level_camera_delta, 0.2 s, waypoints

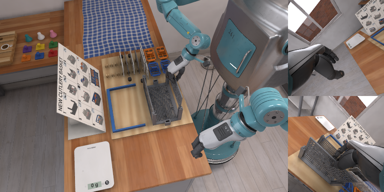R 106 838 655, 1 100 -2, -96 0 -27, 0, tips 14 38 125, 22 52 124, 2 51 125. L 155 634 239, 0 100 0, 95 0 33, 40, tips 15 -19 124, 21 -74 125, 4 -74 125. Base. Camera 1027, -4 83 56, 100 5 0

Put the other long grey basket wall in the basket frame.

R500574500499499500500t500523491i498488495m503490495 L500500499500499500499t500500500i500500500m500500500 B500500500
